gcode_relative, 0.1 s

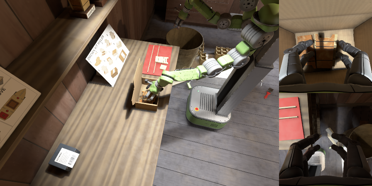R 539 -246 150, 34 0 -94, 0 -100 0, 32, tips 18 -24 146, 18 24 147, -18 24 146, -18 -24 147. L 627 468 43, 47 -2 -88, -3 -100 0, 67, tips 19 42 146, 18 -41 147, -18 -41 147, -18 41 147. Base. Camera 486 1098 996, 17 -54 -83, -96 -27 -3

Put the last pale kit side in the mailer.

T2 G91 G1 X-0.9 Y-0.6 Z0.8 A0.0 B0.0 C0.0 S68.4
